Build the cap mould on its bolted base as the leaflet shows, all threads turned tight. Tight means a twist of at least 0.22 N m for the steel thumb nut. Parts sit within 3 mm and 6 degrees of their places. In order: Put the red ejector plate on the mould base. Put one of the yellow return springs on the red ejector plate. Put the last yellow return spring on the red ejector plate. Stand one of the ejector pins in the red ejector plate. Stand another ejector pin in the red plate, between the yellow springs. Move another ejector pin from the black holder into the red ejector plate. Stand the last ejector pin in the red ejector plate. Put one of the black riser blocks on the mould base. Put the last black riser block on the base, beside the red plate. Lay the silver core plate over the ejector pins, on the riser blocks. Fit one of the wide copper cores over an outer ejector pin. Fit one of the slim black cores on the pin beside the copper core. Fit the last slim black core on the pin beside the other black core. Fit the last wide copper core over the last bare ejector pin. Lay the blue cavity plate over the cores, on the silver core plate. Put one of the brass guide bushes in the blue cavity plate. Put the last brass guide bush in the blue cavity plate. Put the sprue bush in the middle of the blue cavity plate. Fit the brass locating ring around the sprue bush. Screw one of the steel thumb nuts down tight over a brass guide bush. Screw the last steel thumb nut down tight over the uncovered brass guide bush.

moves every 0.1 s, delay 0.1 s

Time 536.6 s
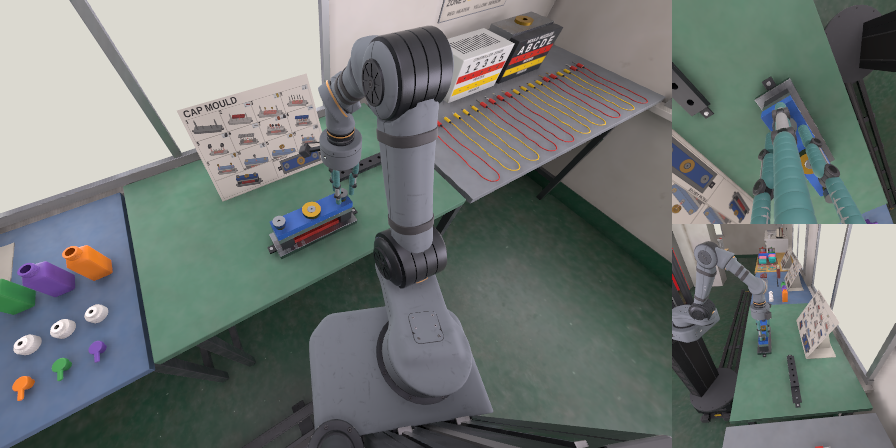C556 R507651379503600500575498434042e525543336 E492557

R500500500498449501500
R500500501498448501500
R500500501499448500500
R500500500499449500500
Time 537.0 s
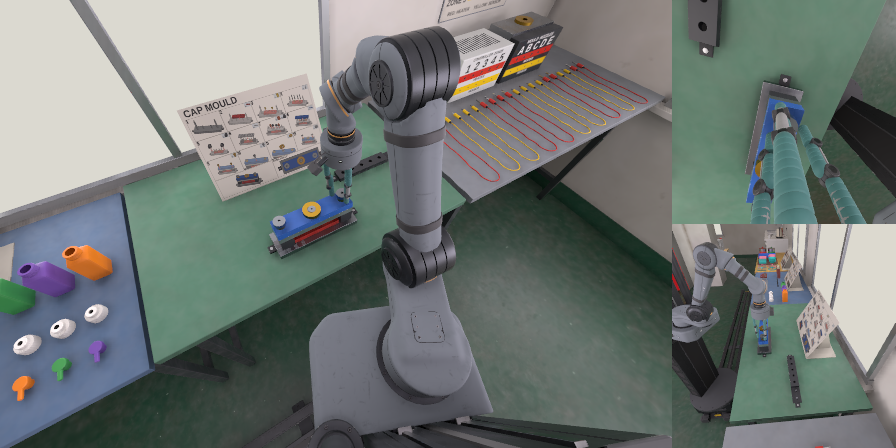C556 R507651380502600500600498506042e528543336 E492557

R500500499499449500500
R500500500498448501500
R500500500498448501500
R500500500499448500500
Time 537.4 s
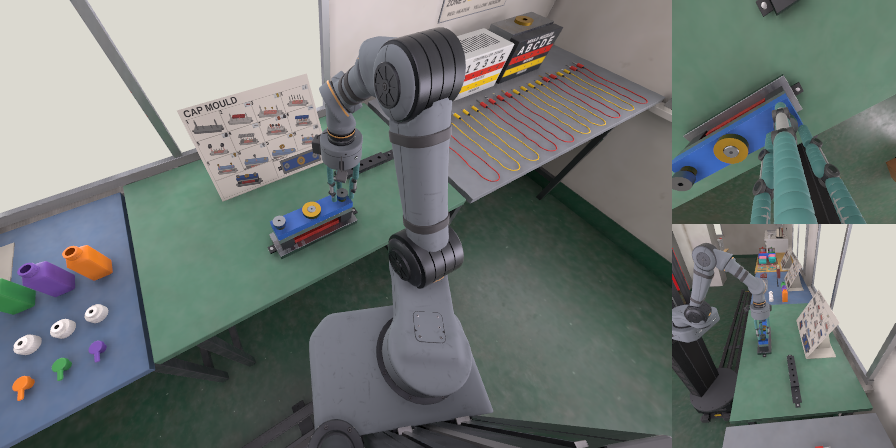C556 R507651380502600500566499575042e530544337 E492557

R500500500499448500500
R500500500499449500500
R500500501499449500500
R500500500499448500500
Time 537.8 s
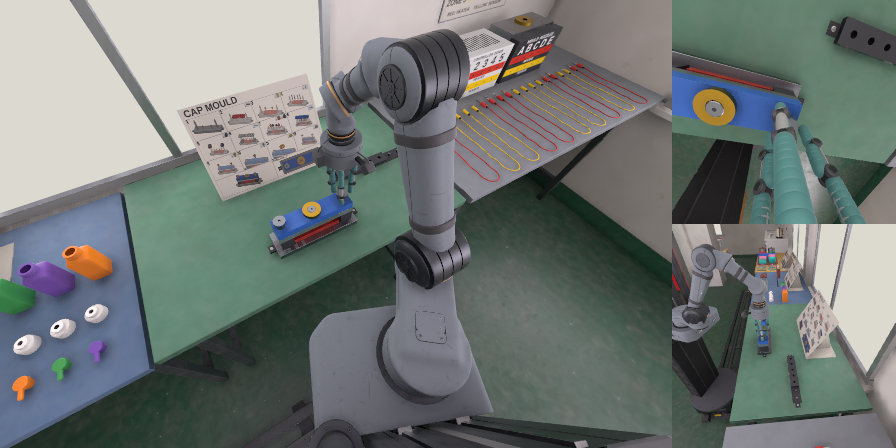C556 R507651380502600501493500600042e531544337 E492557

R500500500498448500500
R500500500498448500500
R500500500499449500500
R500500500499448501500
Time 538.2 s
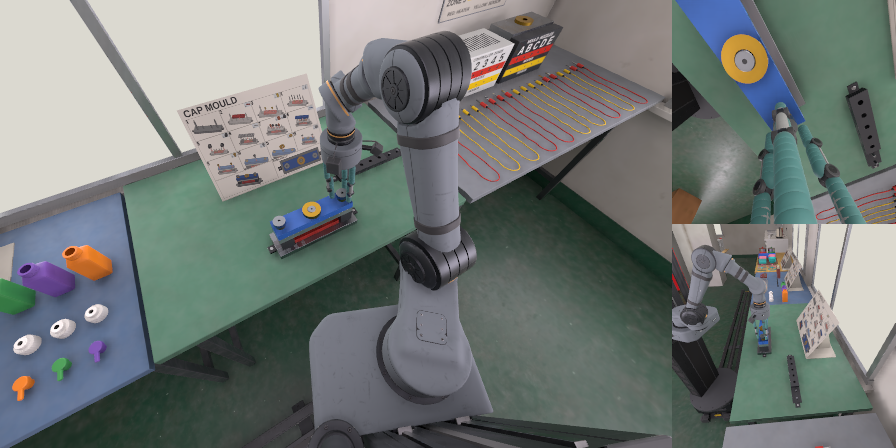C556 R507651379502600500424502565042e532545337 E492557

R500500500499452501500
R500500500499470500500
hold
R500500500
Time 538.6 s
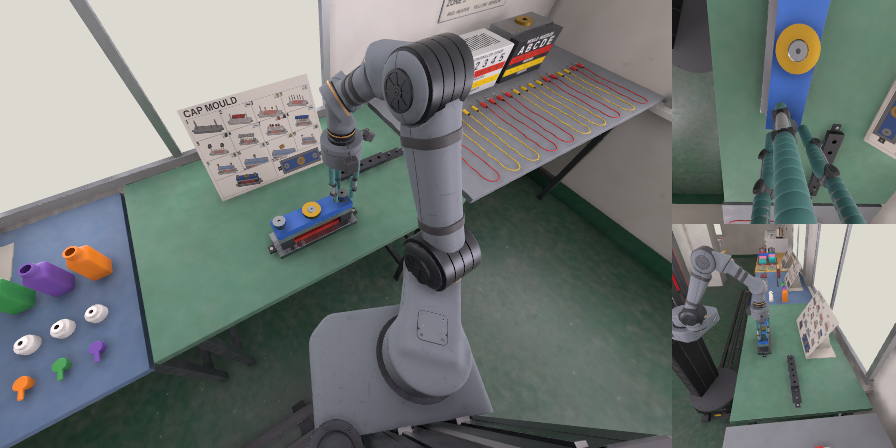C556 R507651380502600500401502514042e533545338 E492557

hold
R501500500500501500487
R500500500500506500500
R500500500501514500500
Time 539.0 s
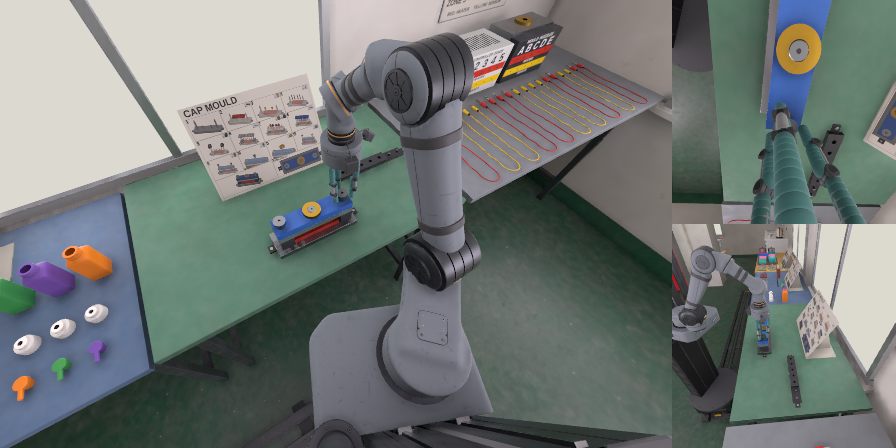C556 R508651380502600500401502515041e533545338 E492557

R500500500501529500500
R499500500501544500500
R499500500501551500500
R500500500501552500494
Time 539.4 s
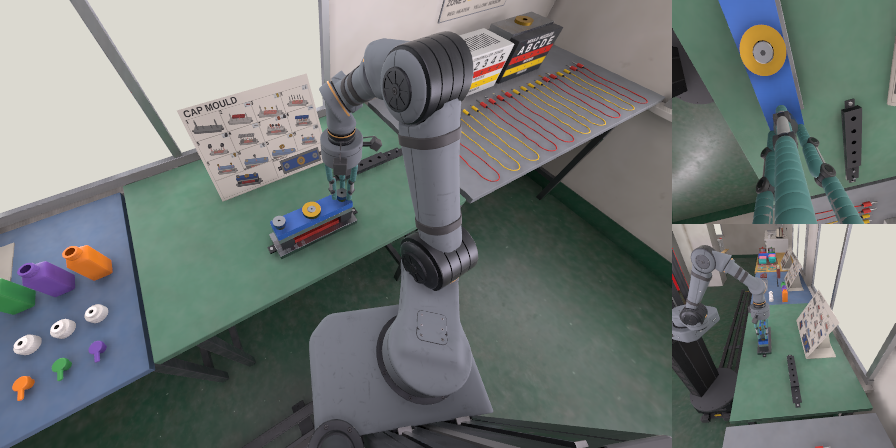C556 R508651379502600500422502562033e532545337 E492557

R500500500501551500500
R500500500502551499500
R500500500502552499500
R500500500501552499500
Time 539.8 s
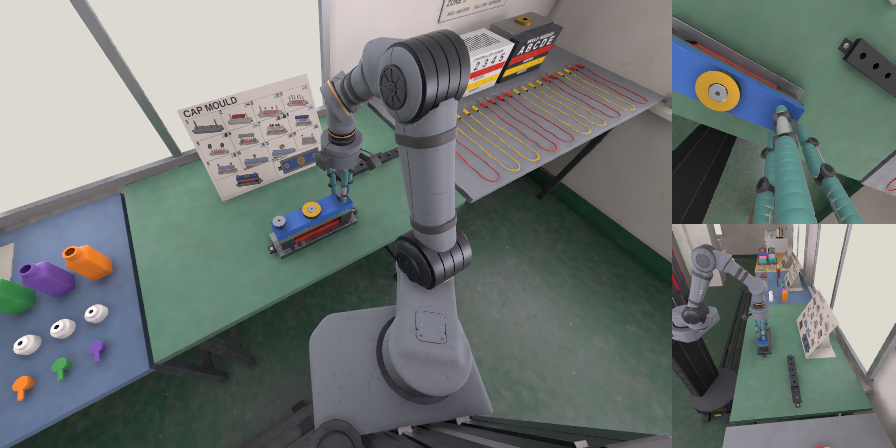C556 R507651379502600500489500599033e531544337 E492557

R500500500501552499500
R500500500502552499500
R500500500502552499500
R500500500501552499500
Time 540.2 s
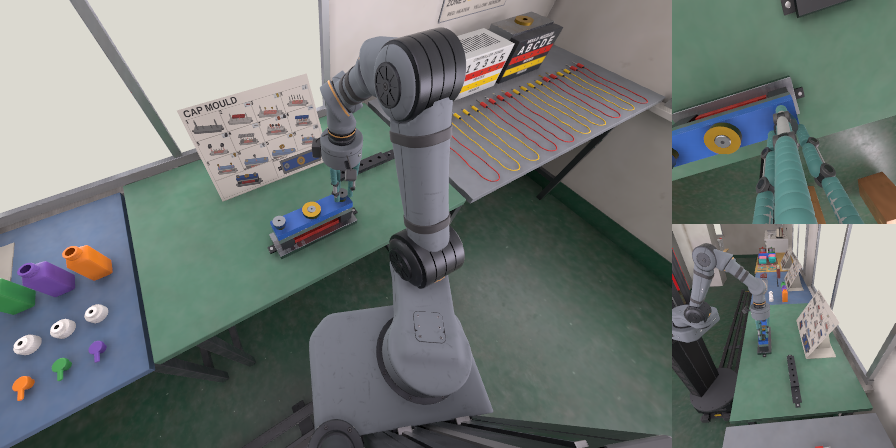C556 R507651380502600500563499578033e530544337 E492557

R500500500501551499500
R500500499502551499500
R500500499502552499500
R500500499502552499500
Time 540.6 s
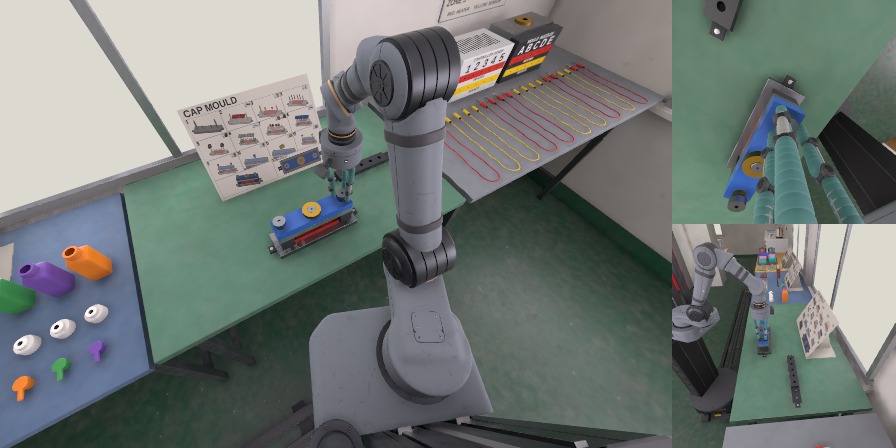C556 R508651380502600500599498510033e528543337 E492557

R500500499501552499500e498499498
R500500499501552499500
R500500499502551499500
R499500499502551499500
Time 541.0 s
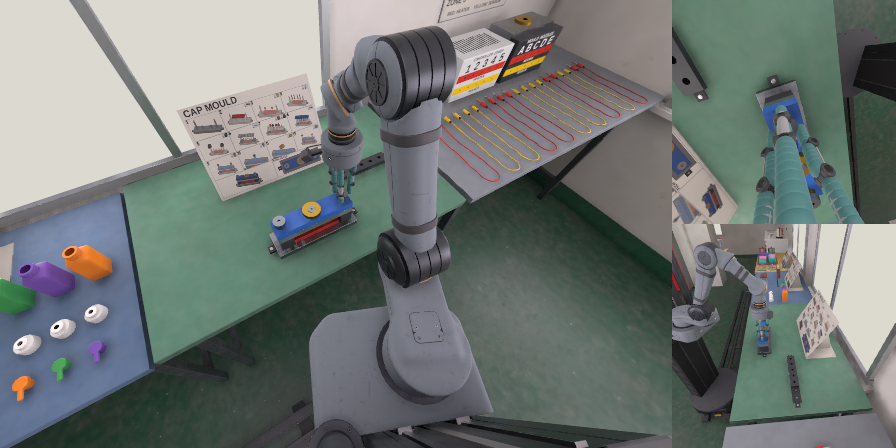C556 R507651380501600500577499436033e527543336 E492557

R499500499502552499500
R499500499501552499500
R499500499501552499500
R499500499502552499500
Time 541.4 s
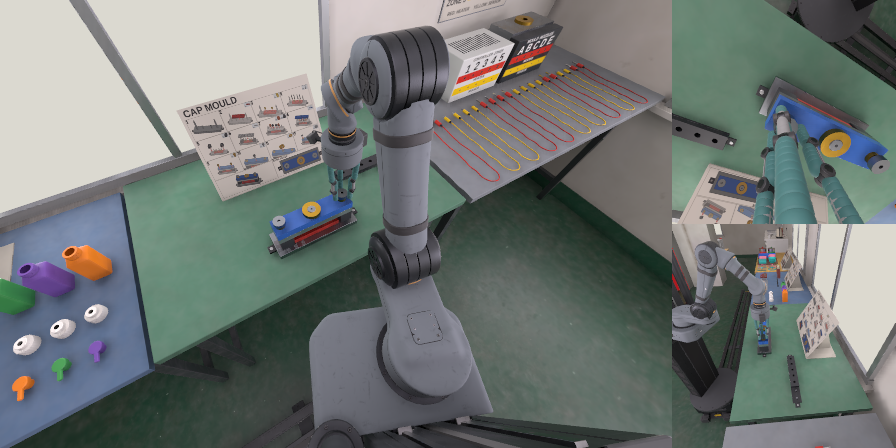C556 R508651380501600500509499400033e524543336 E492557

R499500499502552499500
R499500499501551499500
R498500499501551499500
R498500499501548499500
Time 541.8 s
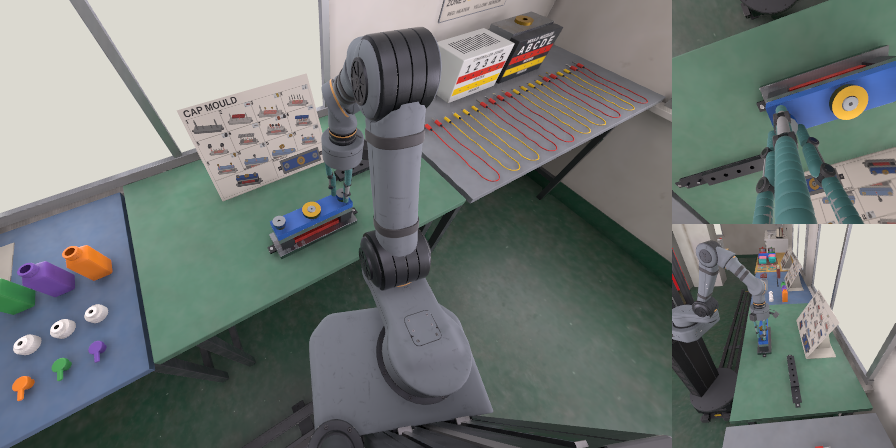C556 R508651380501600500436501424033e522542334 E492557

R498500499501530499500
hold
hold
hold
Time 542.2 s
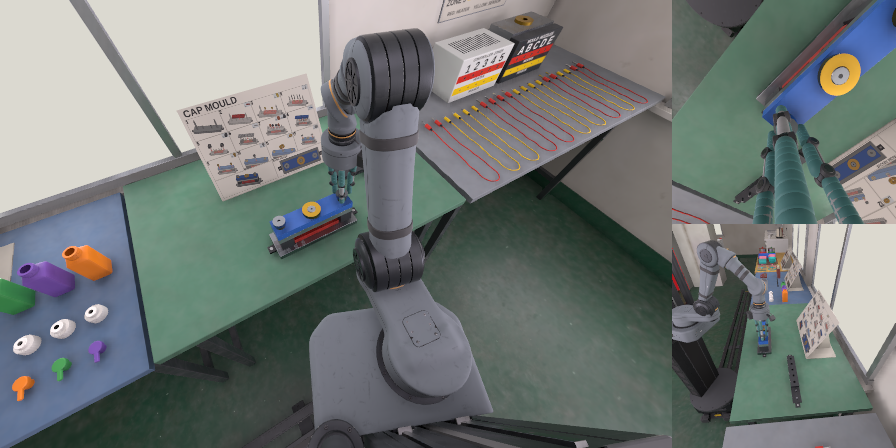C556 R508651380502600500412501452033e520542334 E492557

R499500500500494500510
R499500500500486500509
R499500500500470500500
R499500501499455500500
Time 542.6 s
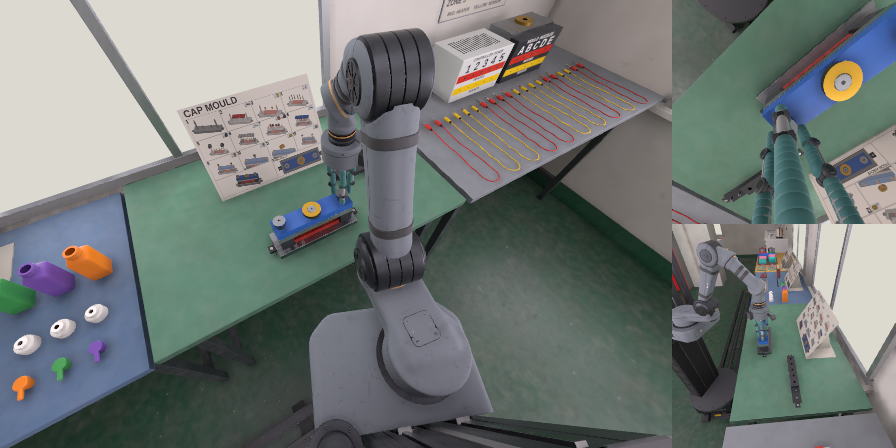C556 R508651380502600500421501439040e520542334 E492557

R500500500499449500500
R501500500499448500500
R500500500499448500500
R500500501499448501500
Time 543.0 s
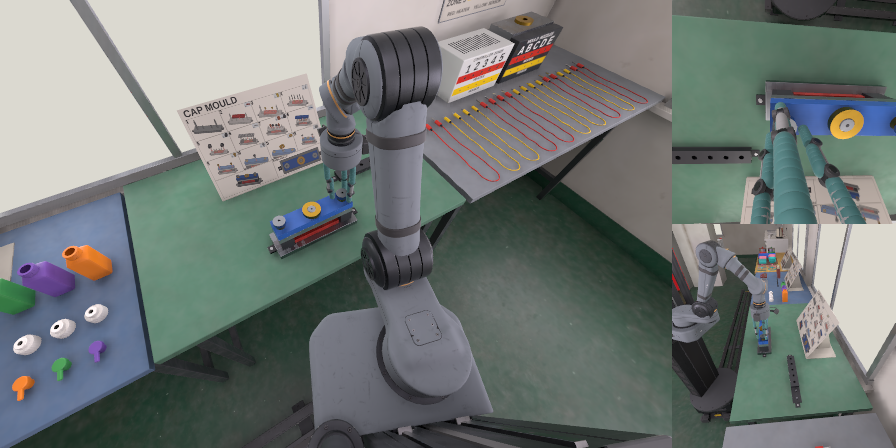C556 R508651380502600500486501401042e522542335 E492557

R500500500499449501500
R500500500499449500500
R500500500499448500500
R500500500498448500500
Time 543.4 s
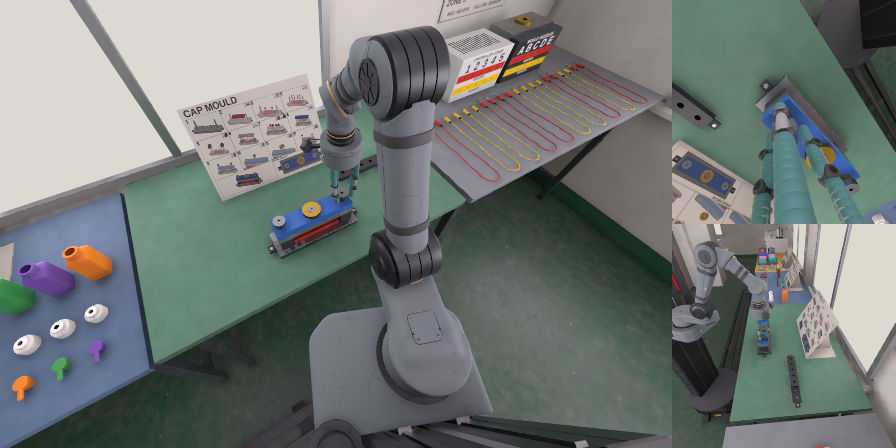C556 R507651380502600501560499420042e524542335 E492557

R500500500498449500500
R500500500498449501500
R500500500499448501500
R500500500499448501500
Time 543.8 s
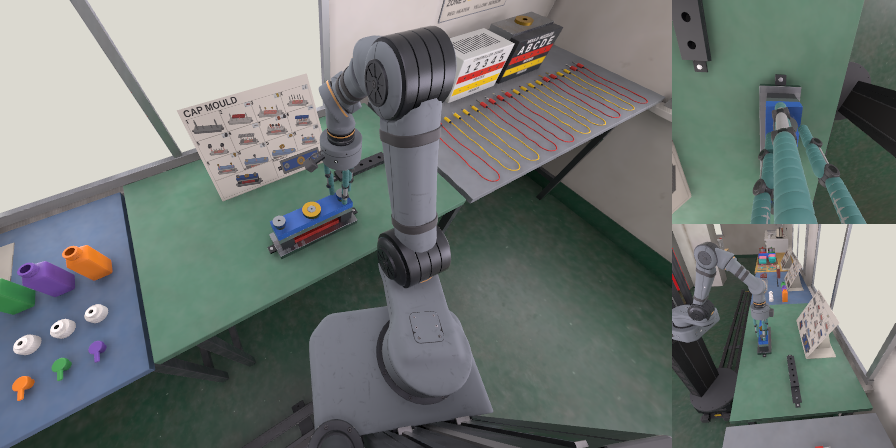C556 R508651380502600500599498487042e527543336 E492557

R500500500499449500500
R500500500499449500500
R500500500498448500500
R500500500498448500500
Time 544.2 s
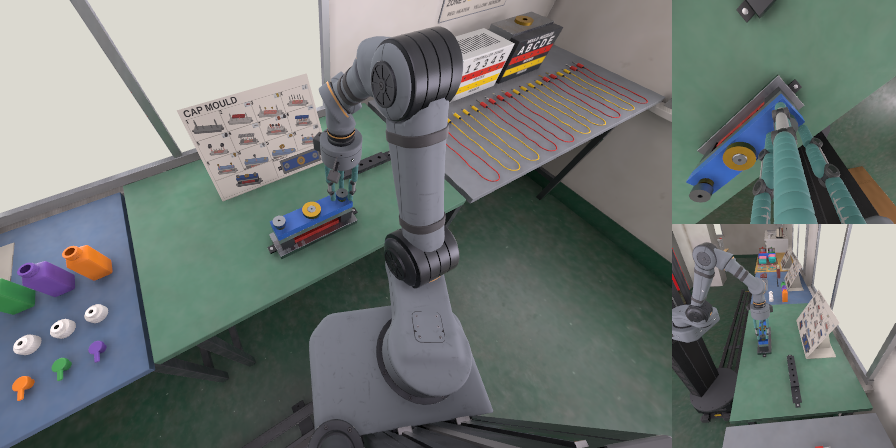C556 R507651379502600501579498561042e529543336 E492557

R500500500499448500500
R501500500499448501500
R500500500498449501500
R500500500498449500500
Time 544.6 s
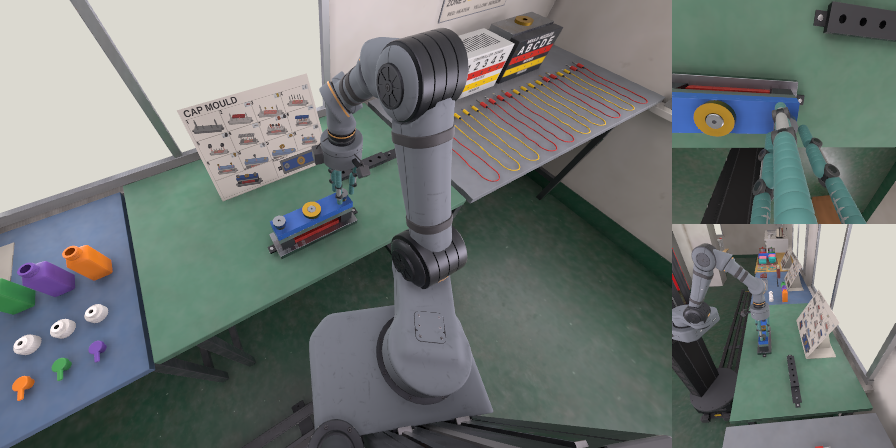C556 R508651380502600501512499599042e530544337 E492557

R500500501499448500500
R500500500499448500500
R500500500499448500500
R500500500499448500500
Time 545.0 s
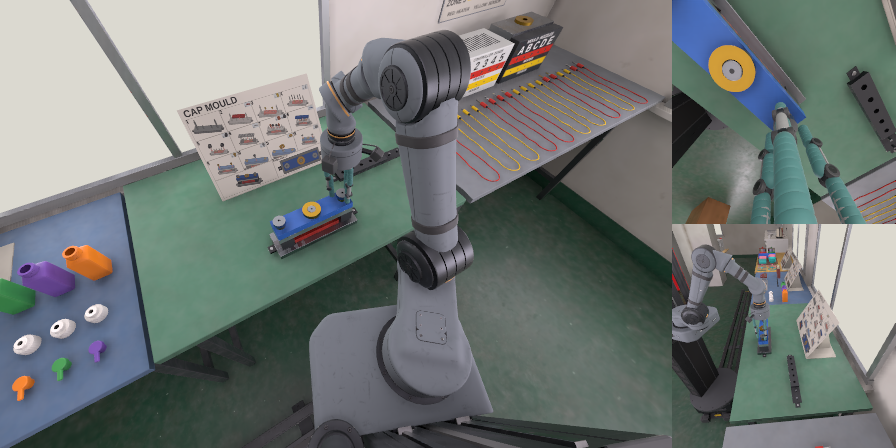C556 R507651380502600500438501578042e532545337 E492557

R500500500499449500500
R500500500499452500500
R500500500499470500500
hold
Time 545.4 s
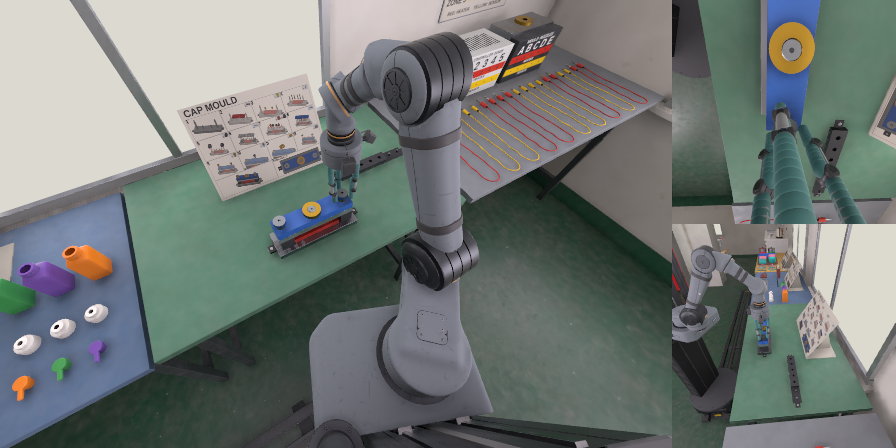C556 R507651380502600500401502517042e532545338 E492557

R500500500500499500500
hold
R500500500500501500487
R500500500500506500500
R500500500500514500500
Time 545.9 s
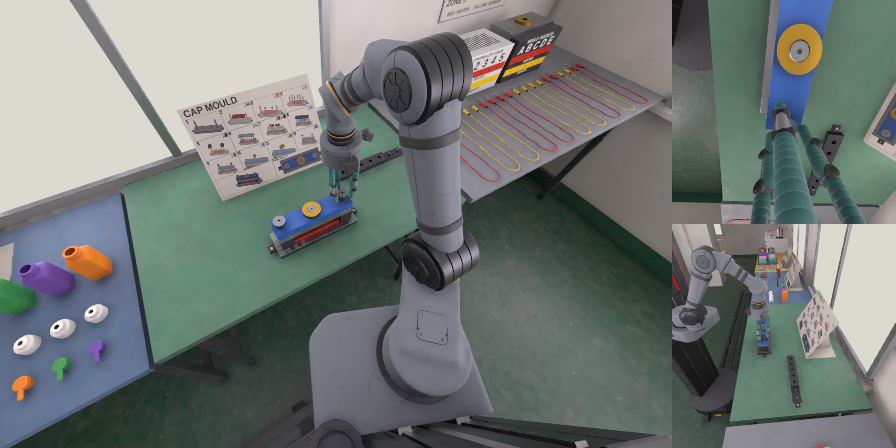C556 R507651379502600500401502514042e532545338 E492557

R500500500501530500500
R500500500501545500500
R500500500501551500500
R500500500501553500494
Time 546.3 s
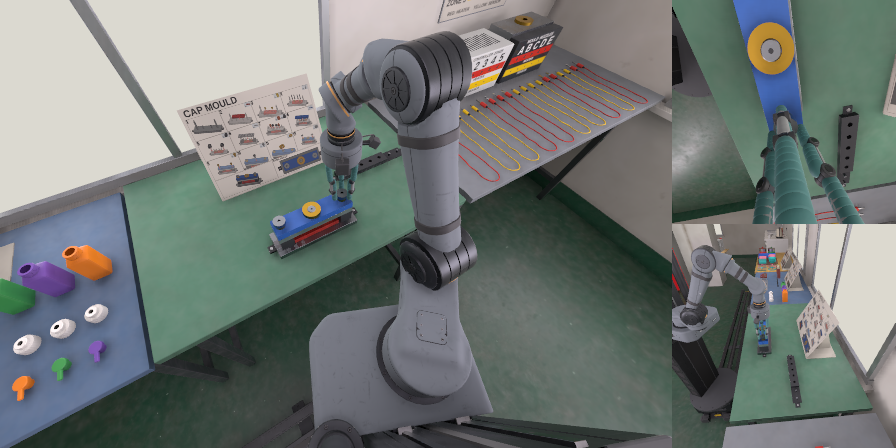C556 R508651380502600500416502554033e532545338 E492557

R500500500502553500500
R500500500502553500500
R500500500501553499500e500500500
R500500500501553499500
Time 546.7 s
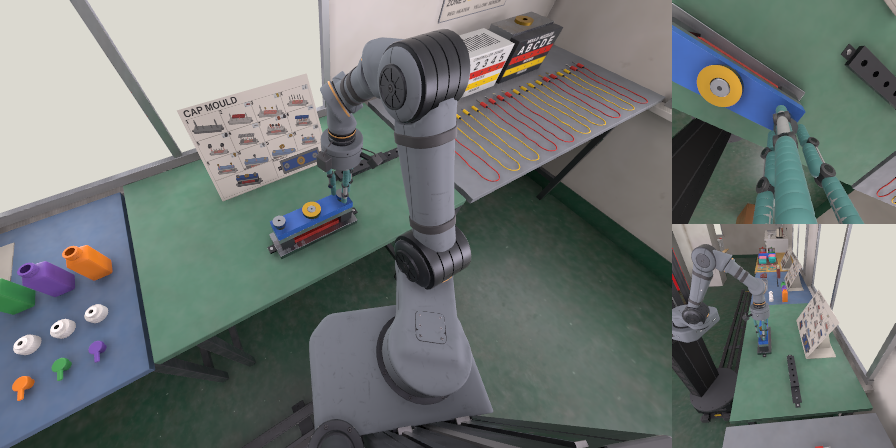C556 R508651380501600500481500598033e531544337 E492557

R500500500501553499500
R500500500502553499500
R500500500502553499500
R500500500502553499500
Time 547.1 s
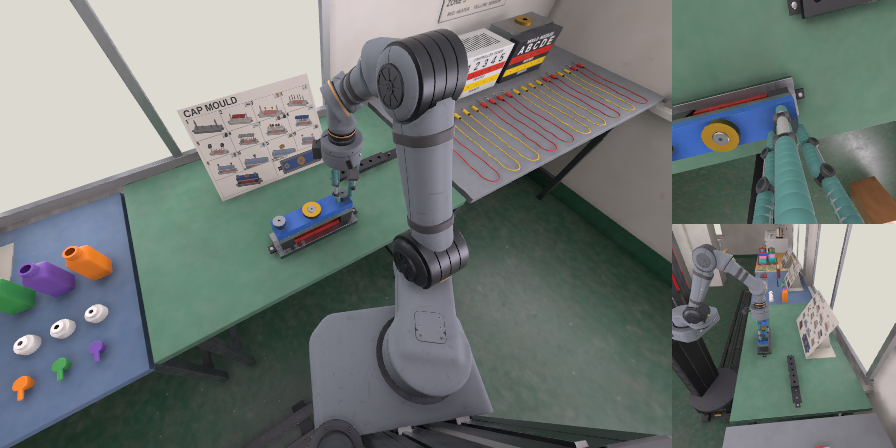C556 R508651380502600500558499581033e530544337 E492557

R500500500502553500500
R500500500502553500500
R500500499501553500500
R500500499501553499500
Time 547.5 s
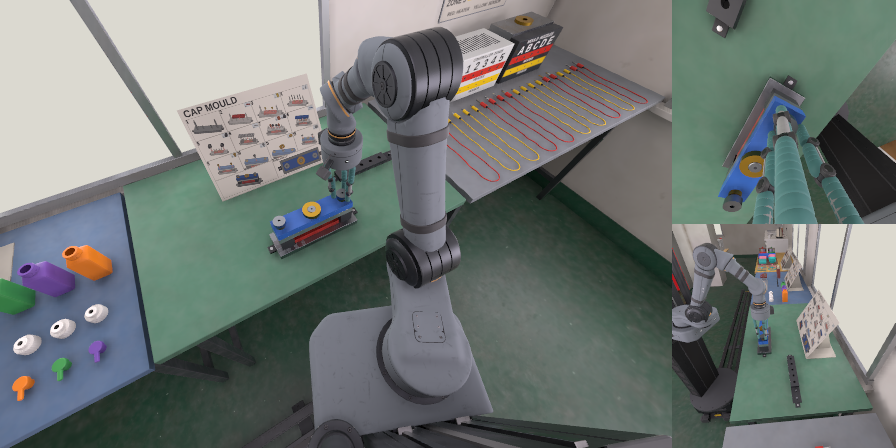C556 R508651380502600500599498514033e529544337 E492557

R500500499502553499500
R500500499502553499500
R500500499502553499500
R499500499501553499500
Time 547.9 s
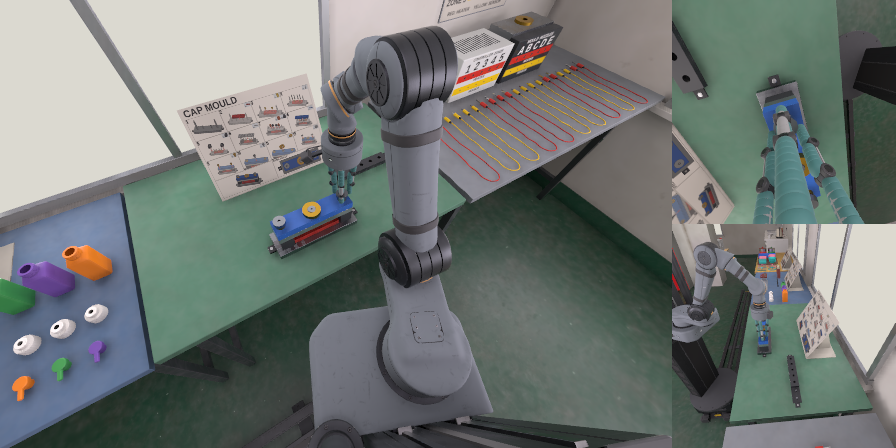C556 R508651380501600500579499438033e527543336 E492557

R499500499501553499500
R499500499501553499500
R499500499501553499500
R499500499502553499500
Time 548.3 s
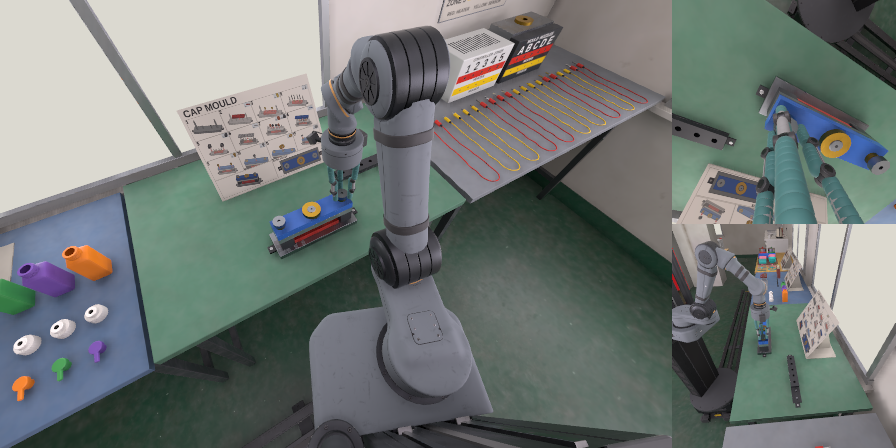C556 R508651380501600500509500400033e524543336 E492557

R499500499502553499500
R499500499501550499500
R499500499501538499500
R498500499501525499500
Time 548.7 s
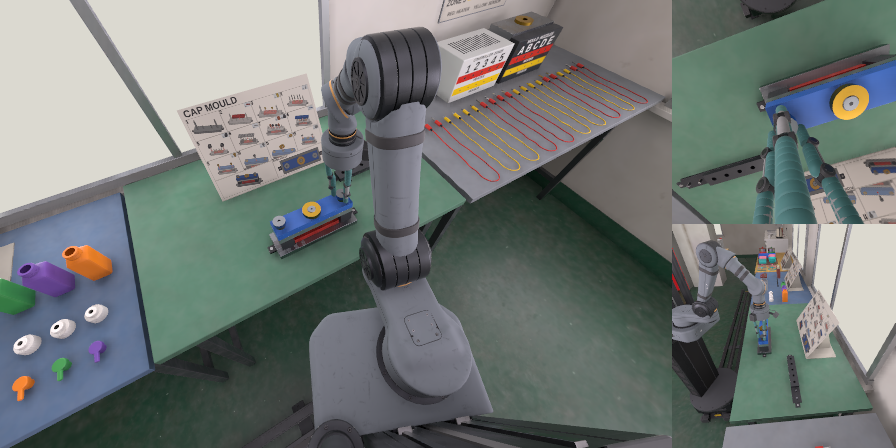C556 R508651380501600500436501423033e522542334 E492557

R498500499500519499500
R499500499500517500500
R500500500500500500500
hold
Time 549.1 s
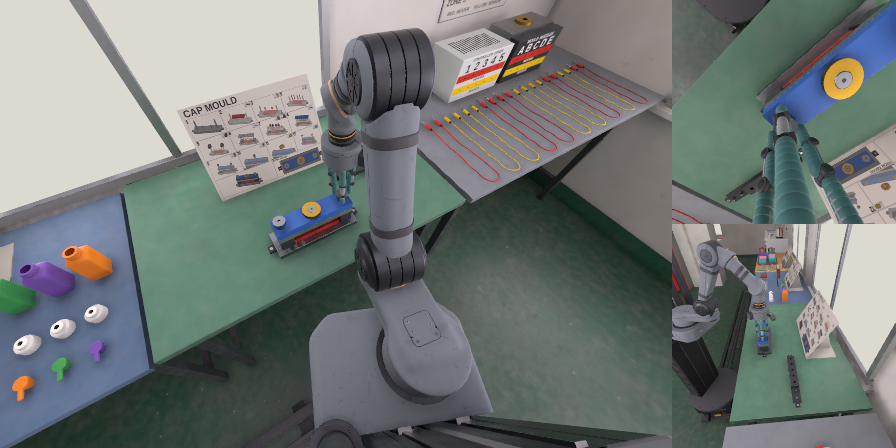C556 R508651380502600500415502448033e520542334 E492557

hold
hold
hold
R499500500500500500500
R499500500500504500500
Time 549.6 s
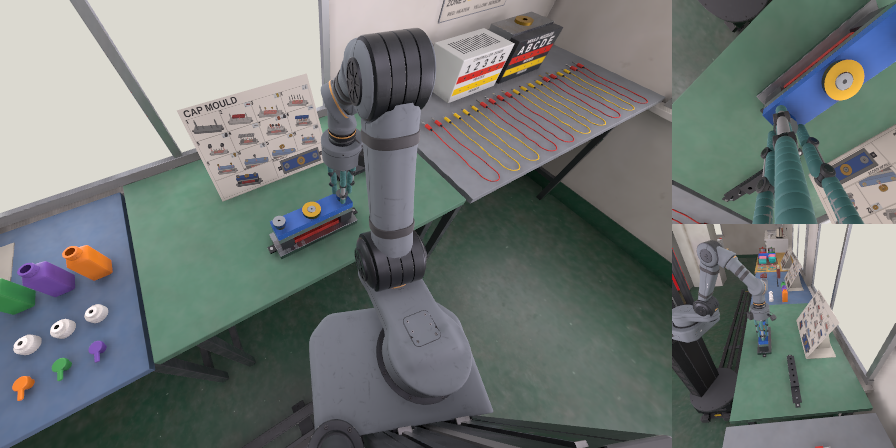C556 R508651380502600500417502444033e520542334 E492557

R499500500500510500500
R500500500500513500500
R500500500500512500500
hold
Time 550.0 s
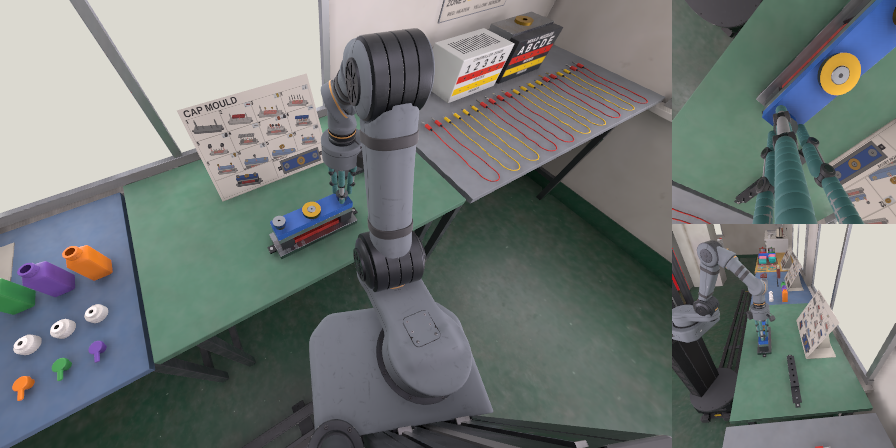C556 R508651380502600500411502454033e520542334 E492557

hold
hold
R499500500500502500510
R499500500500502500509
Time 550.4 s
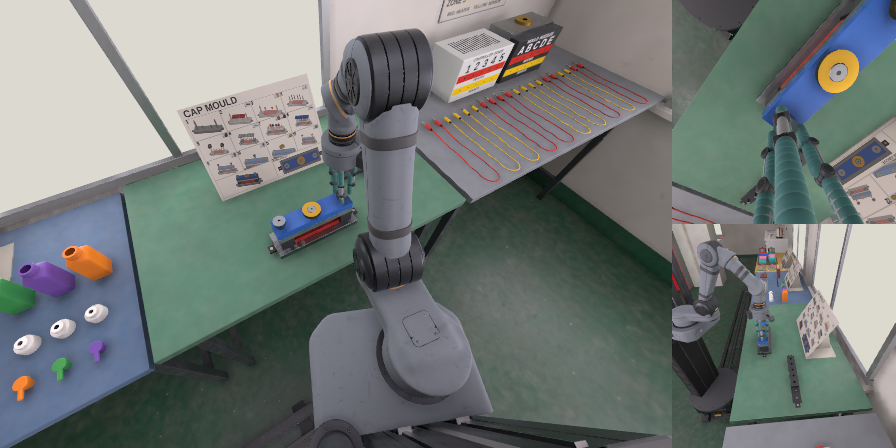C556 R508651380502600500410502457033e520542334 E492557

hold
hold
R501498500
R501495500
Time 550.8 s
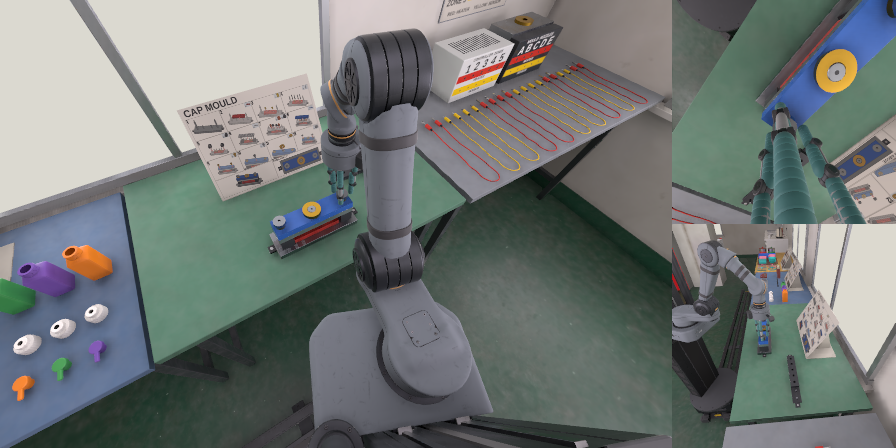C556 R508651380502600500409501458042e520542334 E492557

R500490500
R500485500
R500478500
R500470500
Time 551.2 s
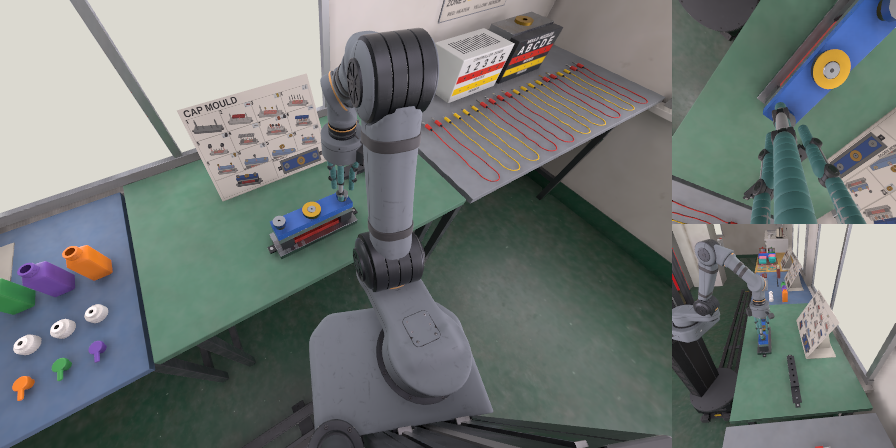C556 R508646380502600500409502459042e521541332 E492557

R500467500
R500470500
R500477500
R500485500
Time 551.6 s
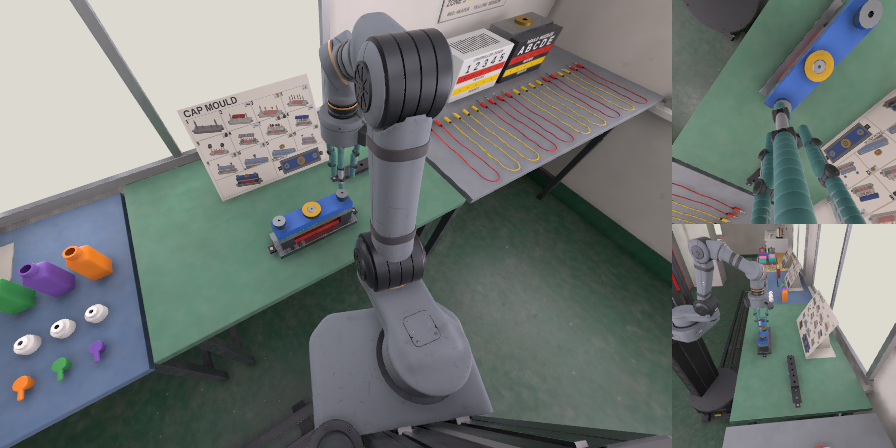C556 R508632380502600501409502459042e523539326 E492557

R499492500
R500497500
hold
hold
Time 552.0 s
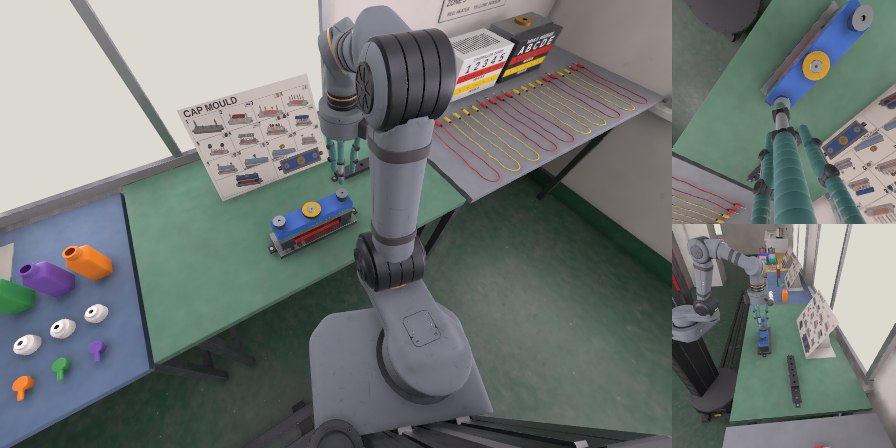C556 R508629379502600500409502458042e523539325 E492557

hold
hold
hold
hold
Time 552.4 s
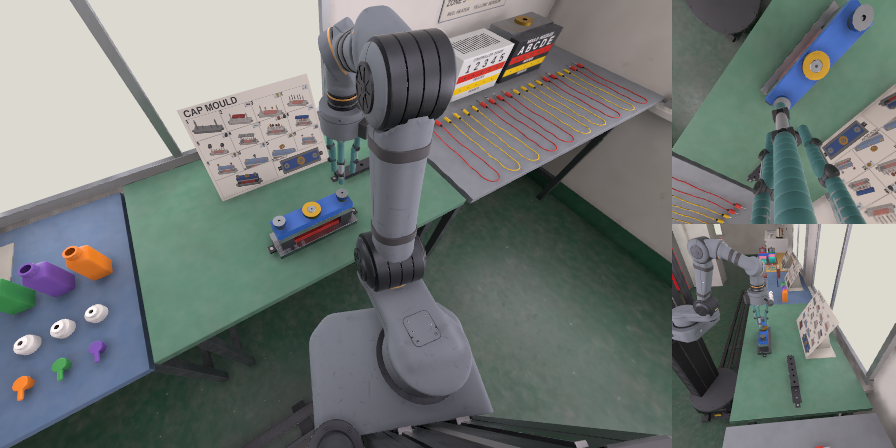C556 R508629380502600500409502459042e523539325 E492557

hold
hold
hold
hold
